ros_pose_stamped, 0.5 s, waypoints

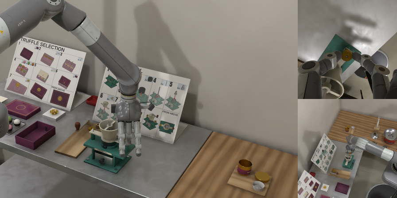R 658 -82 134, 1 0 -100, -66 -75 -1, 24, tips 0 -26 177, 30 125 157, 0 21 179, -30 124 157. Base. Camera -401 -1051 1084, 68 56 -47, 66 -75 6
pose: {position: {x: 0.6580, y: -0.0817, z: 0.1336}, orientation: {x: -0.937, y: 0.350, z: -0.005, w: 0.001}}
gripper: {position: 0.0238}
thumb: {thumb_x: 0.0000, thumb_y: -0.0260, thumb_z: 0.1767}
index: {index_x: 0.0303, index_y: 0.1249, index_z: 0.1566}
middle: {middle_x: 0.0000, middle_y: 0.0211, middle_z: 0.1788}
ring: {ring_x: -0.0303, ring_y: 0.1243, ring_z: 0.1572}
base: {forward: 0.0000, left: 0.0000, turn_left: 0.000}

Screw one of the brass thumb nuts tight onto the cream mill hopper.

pose: {position: {x: 0.6570, y: -0.0826, z: 0.1326}, orientation: {x: -0.869, y: 0.494, z: -0.002, w: 0.001}}
gripper: {position: 0.0058}
thumb: {thumb_x: 0.0000, thumb_y: -0.0032, thumb_z: 0.1672}
index: {index_x: 0.0303, index_y: 0.1116, index_z: 0.1674}
middle: {middle_x: 0.0000, middle_y: -0.0116, middle_z: 0.1632}
ring: {ring_x: -0.0303, ring_y: 0.1108, ring_z: 0.1676}
base: {forward: -0.0001, left: 0.0000, turn_left: 0.000}
